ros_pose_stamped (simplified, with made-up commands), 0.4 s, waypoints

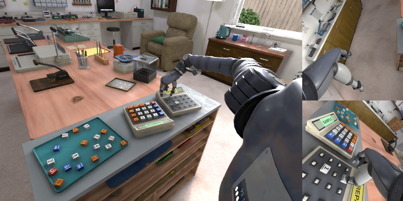R 291 -680 59, 6 4 -100, 82 56 8, 29, tips 15 16 124, 15 76 125, 7 44 74, -10 40 66, -21 39 60. L 503 198 293, 0 0 -100, -100 0 0, 96, tips 15 12 123, 21 -106 124, 4 -106 125, -13 -107 122, -28 -104 102. Base. Camera 255 123 534, 13 -83 -55, -98 -19 6
right_pose: {position: {x: 0.2908, y: -0.6804, z: 0.0590}, orientation: {x: 0.468, y: 0.883, z: 0.034, w: 0.018}}
right_gripper: {position: 0.0290}
right_thumb: {thumb_x: 0.0152, thumb_y: 0.0162, thumb_z: 0.1239}
right_index: {index_x: 0.0153, index_y: 0.0765, index_z: 0.1251}
right_middle: {middle_x: 0.0066, middle_y: 0.0438, middle_z: 0.0737}
right_ring: {ring_x: -0.0099, ring_y: 0.0405, ring_z: 0.0661}
right_little: {little_x: -0.0212, little_y: 0.0394, little_z: 0.0596}
left_pose: {position: {x: 0.5031, y: 0.1976, z: 0.2928}, orientation: {x: 0.707, y: -0.707, z: 0.000, w: 0.000}}
left_gripper: {position: 0.0960}
left_thumb: {thumb_x: 0.0151, thumb_y: 0.0120, thumb_z: 0.1231}
left_index: {index_x: 0.0211, index_y: -0.1057, index_z: 0.1242}
left_middle: {middle_x: 0.0040, middle_y: -0.1062, middle_z: 0.1253}
left_ring: {ring_x: -0.0125, ring_y: -0.1069, ring_z: 0.1215}
left_little: {little_x: -0.0281, little_y: -0.1044, little_z: 0.1022}
base: {forward: 0.0000, left: 0.0000, turn_left: 0.000}

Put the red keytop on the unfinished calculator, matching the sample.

right_pose: {position: {x: 0.3044, y: -0.6576, z: 0.0747}, orientation: {x: 0.491, y: 0.871, z: -0.001, w: 0.000}}
right_gripper: {position: 0.0104}
right_thumb: {thumb_x: 0.0158, thumb_y: 0.0262, thumb_z: 0.1232}
right_index: {index_x: 0.0158, index_y: 0.0666, index_z: 0.1242}
right_middle: {middle_x: 0.0066, middle_y: 0.0439, middle_z: 0.0734}
right_ring: {ring_x: -0.0099, ring_y: 0.0405, ring_z: 0.0641}
right_little: {little_x: -0.0210, little_y: 0.0394, little_z: 0.0586}
left_pose: {position: {x: 0.5034, y: 0.1970, z: 0.2937}, orientation: {x: 0.707, y: -0.707, z: 0.000, w: 0.000}}
base: {forward: 0.0001, left: 0.0000, turn_left: 0.000}
